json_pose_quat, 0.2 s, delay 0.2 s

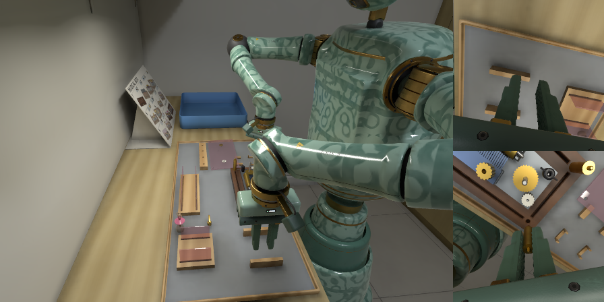R 299 -100 84, 0 0 -100, 77 -64 0, 11. L 397 327 135, -1 1 -100, 100 -1 -1, 20. Base. Camera 528 703 570, -11 -86 -49, -99 11 3
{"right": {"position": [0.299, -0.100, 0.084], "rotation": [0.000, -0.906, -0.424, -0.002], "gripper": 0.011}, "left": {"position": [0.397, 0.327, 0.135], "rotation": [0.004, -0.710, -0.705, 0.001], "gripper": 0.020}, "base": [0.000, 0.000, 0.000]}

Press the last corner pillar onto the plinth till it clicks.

{"right": {"position": [0.298, -0.100, 0.075], "gripper": 0.000}}
